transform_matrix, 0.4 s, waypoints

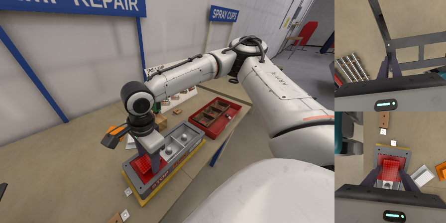R 353 -114 90, 0 1 -100, 99 15 0, 72. L 395 548 205, 0 0 -100, -5 -100 0, 11. Base. Camera 141 -49 474, 65 -45 -61, -57 -82 0
right matrix: -0.149 0.989 0.001 0.353 0.989 0.149 0.006 -0.114 0.006 0.002 -1.000 0.090; gripper: 0.072
left matrix: 0.999 -0.045 -0.003 0.395 -0.045 -0.999 -0.002 0.548 -0.003 0.003 -1.000 0.205; gripper: 0.011
base: 0.000 0.000 0.000

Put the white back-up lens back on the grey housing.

right matrix: -0.073 0.997 0.001 0.379 0.997 0.073 0.007 -0.117 0.007 0.002 -1.000 0.126
left matrix: 0.999 -0.045 -0.003 0.395 -0.045 -0.999 -0.008 0.547 -0.003 0.008 -1.000 0.205; gripper: 0.000
